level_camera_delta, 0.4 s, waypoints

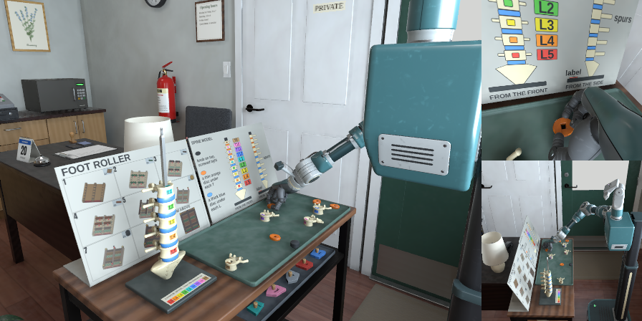R 107 519 1204, -43 90 -12, -26 0 96, 14, tips 17 25 107, 17 66 108, 7 44 72, -10 40 64, -21 39 58. Base. Camera 522, 0 27 96, 100 1 0

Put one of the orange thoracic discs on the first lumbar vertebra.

R497458493500499500486t500506498i501492497m500500495r500500495l501501497 B500500500
